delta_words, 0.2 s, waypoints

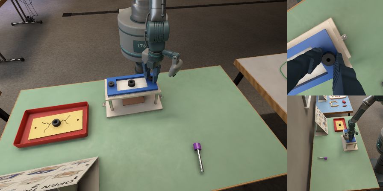R 56 536 549, 0 100 0, 83 0 -56, 28. Base. Camera 695, 1 77 64, 100 -1 0

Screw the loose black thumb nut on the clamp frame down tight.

R left 6 near 5 tipnear 1 cw 30 close 28
